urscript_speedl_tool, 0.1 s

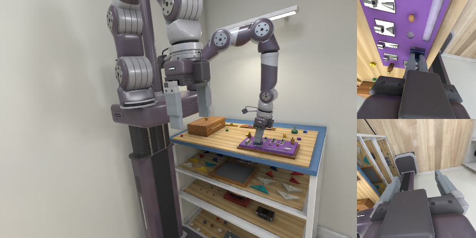R 20 90 382, 0 100 0, -65 0 -76, 94. L 361 342 815, -15 98 13, -65 0 -76, 11. Base. Camera 405, -3 23 97, 99 11 0

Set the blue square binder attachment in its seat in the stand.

speedl(in_tool([0.000, 0.000, 0.000, 0.00, 0.00, 0.00]), a=5) # right
rq_move(0) # right
speedl(in_tool([-0.001, 0.007, 0.022, 0.00, 0.00, 0.00]), a=5) # left
rq_move(236) # left
set_base([0.000, 0.000, 0.00])
